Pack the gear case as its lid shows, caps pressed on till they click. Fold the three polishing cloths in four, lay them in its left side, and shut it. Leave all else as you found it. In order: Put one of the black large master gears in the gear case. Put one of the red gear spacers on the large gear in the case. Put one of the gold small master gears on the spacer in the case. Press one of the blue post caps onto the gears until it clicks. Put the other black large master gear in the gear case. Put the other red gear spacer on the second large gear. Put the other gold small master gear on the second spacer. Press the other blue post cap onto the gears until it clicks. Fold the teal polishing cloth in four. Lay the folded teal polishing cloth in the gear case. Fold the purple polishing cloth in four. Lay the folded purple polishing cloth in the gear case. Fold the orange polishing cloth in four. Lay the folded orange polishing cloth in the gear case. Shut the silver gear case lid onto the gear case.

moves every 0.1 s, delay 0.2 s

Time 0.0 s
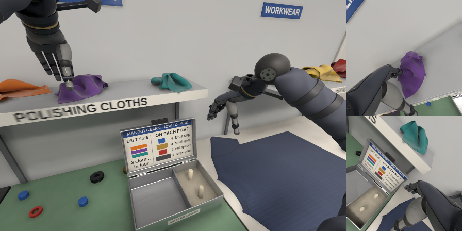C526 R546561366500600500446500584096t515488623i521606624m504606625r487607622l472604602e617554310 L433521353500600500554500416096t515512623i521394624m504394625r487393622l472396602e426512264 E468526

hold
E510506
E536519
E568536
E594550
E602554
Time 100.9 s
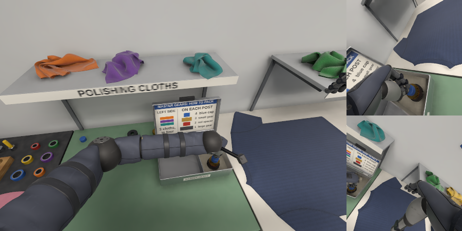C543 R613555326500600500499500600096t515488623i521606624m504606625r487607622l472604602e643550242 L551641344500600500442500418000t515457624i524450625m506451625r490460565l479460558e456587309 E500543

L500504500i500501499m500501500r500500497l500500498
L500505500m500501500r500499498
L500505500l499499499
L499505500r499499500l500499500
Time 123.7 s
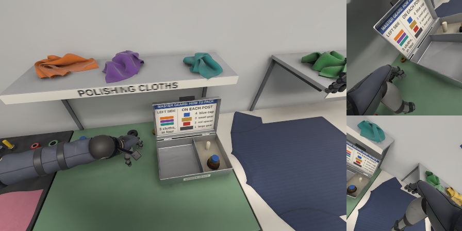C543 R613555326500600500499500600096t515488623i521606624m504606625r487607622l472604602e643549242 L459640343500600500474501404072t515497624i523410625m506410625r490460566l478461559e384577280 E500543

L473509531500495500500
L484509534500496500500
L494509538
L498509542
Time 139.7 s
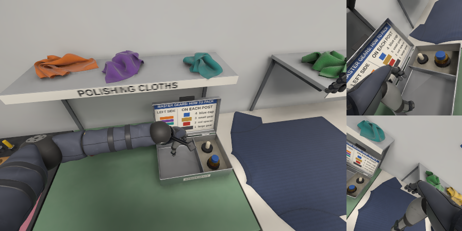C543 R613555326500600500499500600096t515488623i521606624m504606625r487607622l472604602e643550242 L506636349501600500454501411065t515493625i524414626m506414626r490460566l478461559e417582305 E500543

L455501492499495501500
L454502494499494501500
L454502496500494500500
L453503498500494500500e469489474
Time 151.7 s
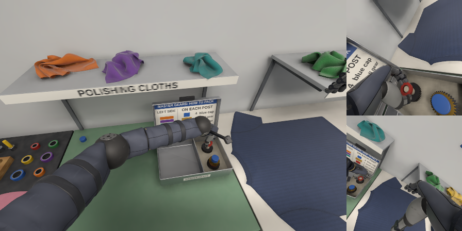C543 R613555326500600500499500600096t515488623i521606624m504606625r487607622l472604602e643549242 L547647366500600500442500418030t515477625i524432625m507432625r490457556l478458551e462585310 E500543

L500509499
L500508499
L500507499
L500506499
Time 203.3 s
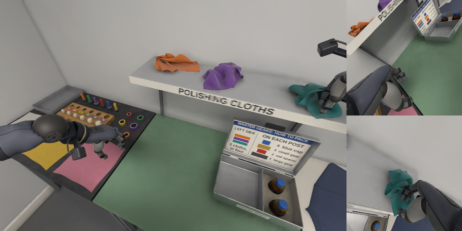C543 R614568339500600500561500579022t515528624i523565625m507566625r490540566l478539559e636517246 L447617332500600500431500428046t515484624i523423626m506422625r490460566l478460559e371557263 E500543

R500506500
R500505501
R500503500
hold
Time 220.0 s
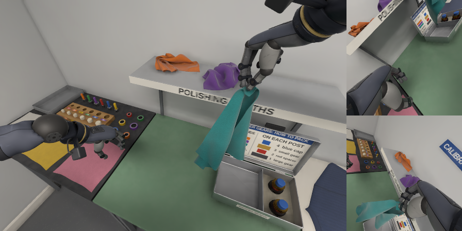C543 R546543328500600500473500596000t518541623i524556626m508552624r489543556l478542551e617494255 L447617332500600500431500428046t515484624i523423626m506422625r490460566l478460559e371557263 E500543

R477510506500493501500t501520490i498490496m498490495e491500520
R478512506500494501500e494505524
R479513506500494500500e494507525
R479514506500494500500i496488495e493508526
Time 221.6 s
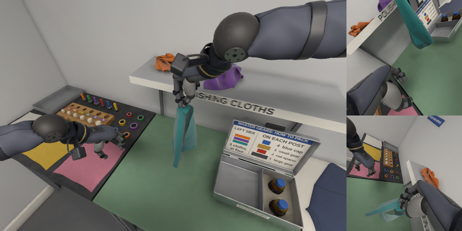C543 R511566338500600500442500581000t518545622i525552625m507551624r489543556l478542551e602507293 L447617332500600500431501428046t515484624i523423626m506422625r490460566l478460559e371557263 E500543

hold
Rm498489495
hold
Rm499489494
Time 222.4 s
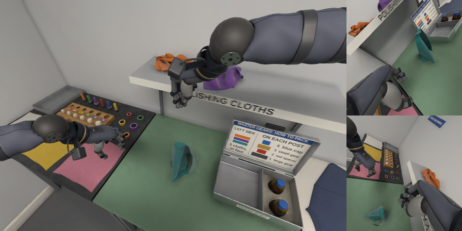C543 R510567338500600500441500581000t516550621i525552625m505546622r489543556l478542551e602510295 L447617332500600500431500428046t515484624i523423626m506422625r490460566l478460559e371557263 E500543

hold
hold
Rt502513494i496489496m500496498r500501499l500501499
Rt500505498i498494498m500501500r500501498l500501498
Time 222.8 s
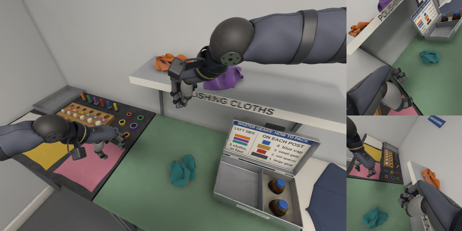C543 R510567338500600500441500581000t516549621i525552625m505546622r489543556l478542551e602510295 L447617332500600500431500428046t515484624i523423626m506422625r490460566l478460559e371557263 E500543

Rt499496501i499498499m500504502r500501498
R501500500t498493502i500499500m500505503
R507501499500501500500t498487502i500505501m500511503r500499501l500499501
R514501497500503500500t498475503i501517502m500518503r500498506l501497504
R521501496500505500500t498469502i501521501m500528502r500497508l501497510
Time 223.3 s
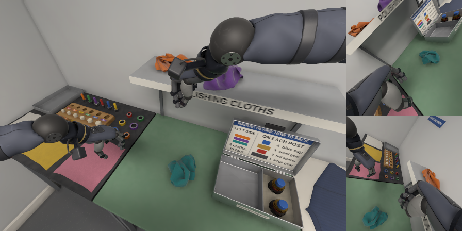C543 R510567338500600500441500581000t516548621i525554626m505548623r490544554l478543549e602510295 L447617332500600500431500428046t515484624i523423626m506422625r490460566l478460559e371557263 E500543

R526502495500506500500t500477500i500521499m501522500r500498510l501498508
R531503493499508500500t500488500i499512499
R534504492499509500500i499506499r500499503l500500502e524508481
R536505492500509500500i499501499r500500501e526510479
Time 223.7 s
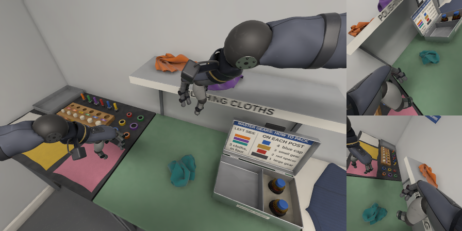C543 R518568337500600501447499585042t514518624i526574627m505575626r490541562l478539557e608510290 L447617332500600500431501428046t515484624i523423626m506422625r490460566l478460559e371557263 E500543

R536505491500510499500t501501500e525511479
R536505490500510499500t501501500
R535506489500509500500
R534506487500509500500l501500500
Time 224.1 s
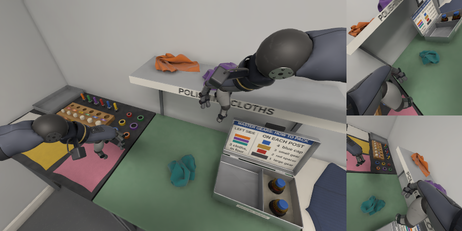C543 R534569333500600500460500591051t514514624i524579625m506580625r490540566l478539559e620514281 L447617332500600500431501428046t515484624i523423626m506422625r490460566l478460559e371557263 E500543

R534507486499508499500
R534507486499507499500
R534507487500506500500
R534508486500505500500
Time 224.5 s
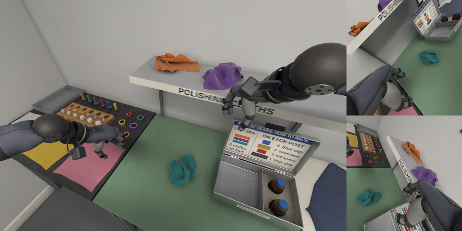C543 R547572329499600500471499596050t515514624i524579625m506580625r490540566l479539559e630521270 L447617332500600500431501428046t515484624i523423626m506422625r490460566l478460559e371557263 E500543

R534509485500505499500
R533510485500506499500
R532511485500506500500
R531511485499505500500
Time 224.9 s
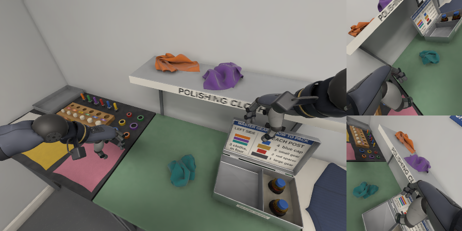C543 R564576322500600500481499598050t515514624i524579625m506580625r490540566l479539559e639533256 L447617332500600500431501428046t515484624i523423626m506422625r490460566l478460559e371557263 E500543

R530510486499505499500
R527510486500504499500
R524509487500504499500
R521509488500504500500e497526476
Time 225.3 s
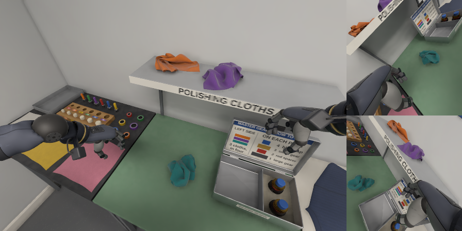C543 R578580316499600500489500599050t515514624i524579625m506580625r490540566l479539559e643549242 L447617332500600500431501428046t515484624i523423626m506422625r490460566l478460559e371557263 E500543

R518508489499503500500
R516507491499503499500
R513505493
R510505494500502500500
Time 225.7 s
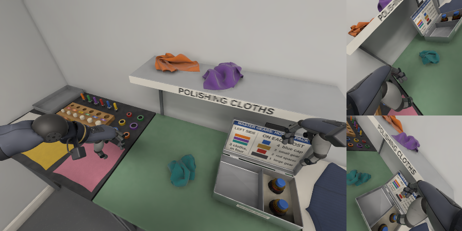C543 R588584310499600500494500600050t515514624i524579625m506580625r490540566l479539559e643562231 L447616332500600500431500428046t515484624i523423626m506422625r490460566l478460559e371557263 E500543

R508504495
R505502497
hold
hold
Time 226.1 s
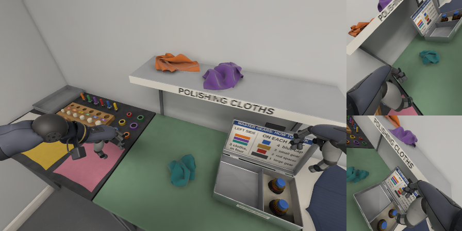C543 R592586308500600500497500600050t515514624i524579625m506580625r490540566l479539559e641568225 L447616332500600500431500428046t515484624i523423626m506422625r490460566l478460559e371557263 E500543

hold
hold
Re498509504
Re497516507
Re496517508
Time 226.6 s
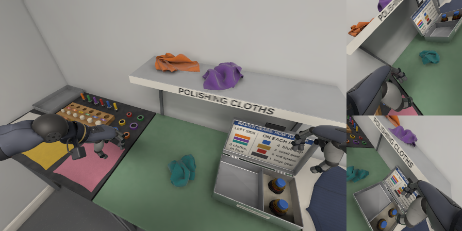C543 R593586308500600500497500600050t515514624i524579625m506580625r490540566l479539559e641569225 L447616332500600500431500428046t515484624i523423626m506422625r490460566l478460559e371557263 E500543

Re496517509
Re495517510
Re495519510
Re493520512
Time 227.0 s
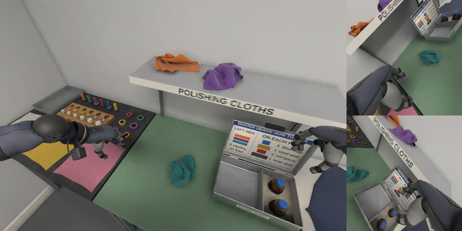C543 R593587308500600500497500600050t515514624i524579625m506580625r490540566l479539559e639576228 L447617332500600500431500428046t515484624i523423626m506422625r490460566l478460559e371557263 E500543

Re492521513
Re491521514
Rt500498500i500502500m500502500e490521515
R496503502t500492500i500507500m500507500
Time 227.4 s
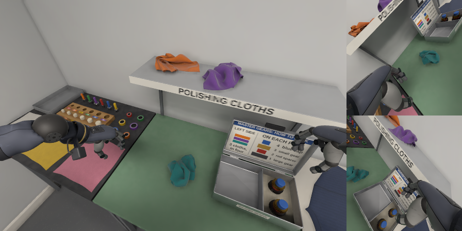C543 R593587308500600500498500600050t515514624i524579625m506580625r490540566l479539559e636585233 L447617332500600500431501428046t515484624i523423626m506422625r490460566l478460559e371557263 E500543

R492506506
R488510509500499500500
R484513512500498500500
R479516515500497500500
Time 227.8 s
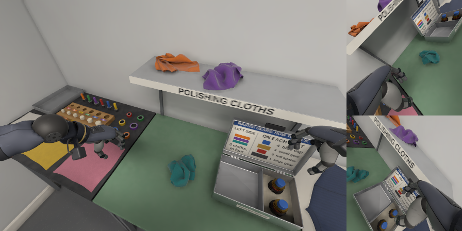C543 R592588309500600500497500600062t515509624i524585625m506585625r490540566l479539559e634590237 L447617332500600500431500428046t515484624i523423626m506422625r490460566l478460559e371557263 E500543

R476518518501497500500
R473521519501497500500
R470523520500497500500
R469523520500497501500e488517532
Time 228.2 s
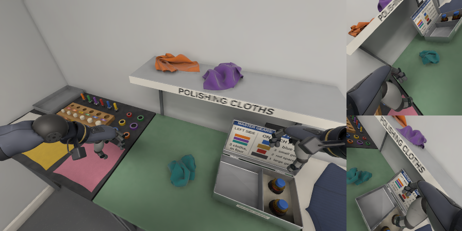C543 R584594314500600499494501600065t515507624i524586625m506586625r490540566l479539559e637584242 L447617332500600500431500428046t515484624i523423626m506422625r490460566l478460559e371557263 E500543

R468523520501496501500e478533531
R467524518501496501500
R467524516501496500500
R467524515501497500500
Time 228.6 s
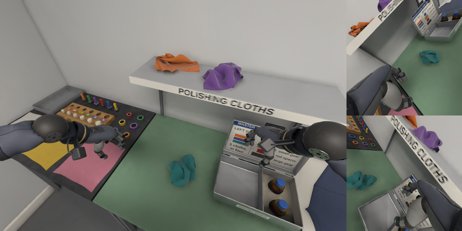C543 R570605324500600499489501599065t515507624i524586625m506586625r490540566l479539559e632589255 L447617332500600500431500428046t515484624i523423626m506422625r490460566l478460559e371557263 E500543

R466523514500498500500
R465523514500498500500
R464522514501498500500
R463522513
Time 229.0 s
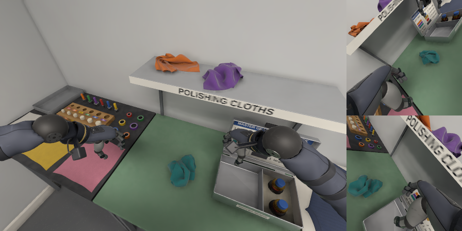C543 R555616330500600499484501599065t515507624i524586625m506586625r490540566l479539559e620601265 L447617332500600500431500428046t515484624i523423626m506422625r490460566l478460559e371557263 E500543

R462522513500499501500
R462522512500498501500
R463522512501498500500e466517510
R464524511501498500500e467517507
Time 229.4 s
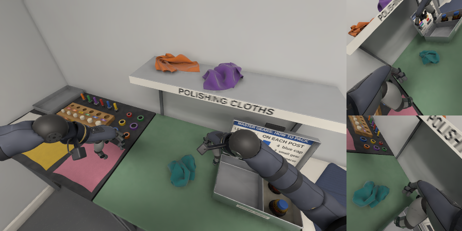C543 R539626336500600499482501598065t515507624i524586625m506586625r490540566l479539559e606610273 L447617332500600500431500428046t515484624i523423626m506422625r490460566l478460559e371557263 E500543

R465525510
R469525510500499500500
R472525508500499500500
R476525506501499500500
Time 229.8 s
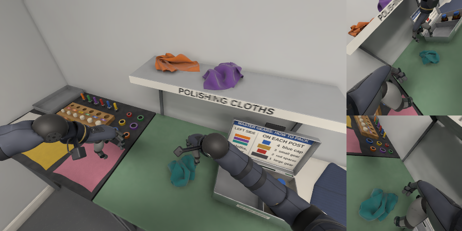C543 R523636341500600500479500598065t515507624i524586625m506586625r490540566l479539559e592616277 L447617332500600500431500428046t515484624i523423626m506422625r490460566l478460559e371557263 E500543

R480525505501499501500
R484525504
R487526502
R491524501
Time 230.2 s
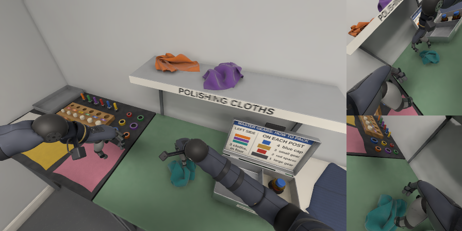C543 R512647344500600500477500597065t515507624i524586625m506586625r490540566l479539559e583619278 L447617332500600500431500428046t515484624i523423626m506422625r490460566l478460559e371557263 E500543

R496521501
R499519500
R501516500
R501513500
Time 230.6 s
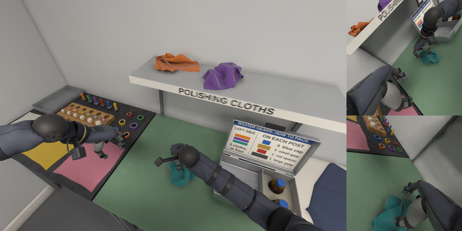C543 R507658345500600500477500597065t515507624i524586625m506586625r490540566l479539559e579622276 L448617332500600500431500428046t515484624i523423626m506422625r490460566l478460559e371557263 E500543

R500510500
R500506499
hold
R500500500
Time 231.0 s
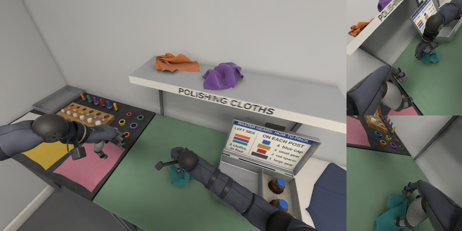C543 R507664345500600500477500597065t515507624i524586625m506586625r490540566l479539559e579623274 L447617332500600500431500428046t515484624i523423626m506422625r490460566l478460559e371557263 E500543

hold
Rt500503500i499498500m500498500
Rt500507500i499495500m500495500
Ri500495500
Rt500505500i500495500m500495500
Rt500504500i500495500m500495500
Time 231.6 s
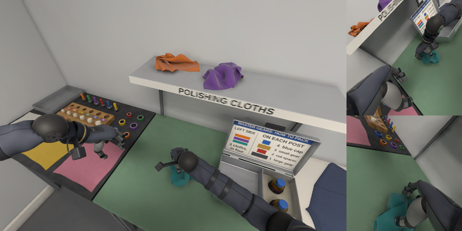C543 R507665345500600500477500597062t515508624i524585625m506585625r490540566l479539559e579623274 L447617332500600500431500428046t515484624i523423626m506422625r490460566l478460559e371557263 E500543

Rt500504500i500495500m500495500
Rt500504500i500495500m500495500
Rt500504500i500495500m500495500
Rt500504500i500495500m500495500
